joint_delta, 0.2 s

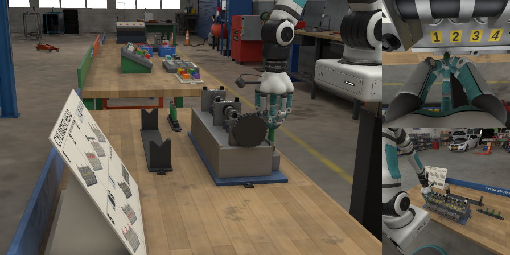R joints -21 14 138 0 28 167, 387 123 141, 0 0 -100, -83 -56 0, 5, tips 0 -9 146, 10 -3 146, 6 9 147, -6 9 146, -9 -2 147. Torso joints 733. Base. Camera 825 1316 466, -16 -95 -26, -99 17 1

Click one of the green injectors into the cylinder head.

R500520499500480500507t500519487i476507481m484477480r514478482l525512480 B500500500
